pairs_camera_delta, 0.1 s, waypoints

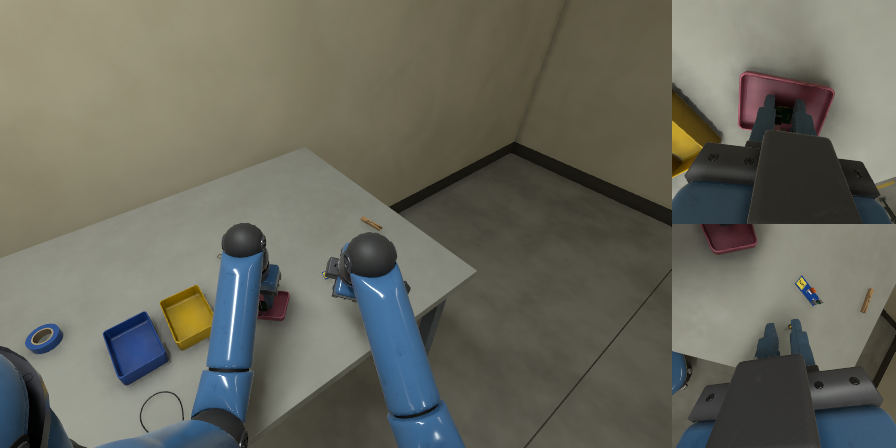R 11 118 753, -18 31 93, 20 -92 34, 19. L -169 176 841, 0 63 77, 100 7 -6, 24. Camera 711, 0 -75 -66

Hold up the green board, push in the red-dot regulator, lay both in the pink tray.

R: position x=+0 y=+0 z=-1 | L: position x=+0 y=+1 z=+2 rotation rx=+0.1 ry=+0.0 rz=+0.0 grip=+10
